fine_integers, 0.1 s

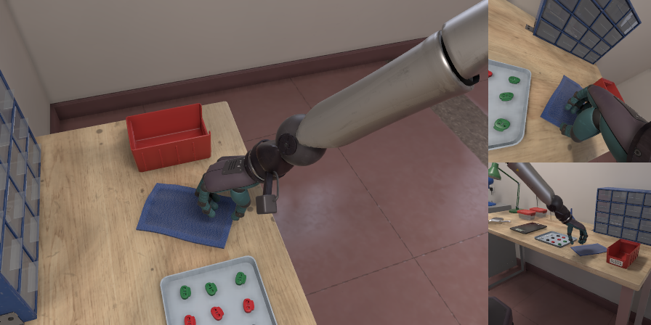R 536 409 834, 2 4 -100, 51 86 4, 28, tips 15 25 124, 21 68 126, 4 68 125, -12 69 122, -27 71 109. Camera 69 501 1498, 64 -18 -74, -28 -96 0
53622,40872,83390,8221,30198,666,2784,1501,2531,12443,2099,6836,12560,405,6793,12490,-1246,6862,12178,-2750,7121,10911

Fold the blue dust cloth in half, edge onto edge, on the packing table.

53753,40916,82818,8203,30182,738,2766,1458,2510,12432,2094,6783,12566,407,6811,12496,-1248,6855,12181,-2742,7106,10910
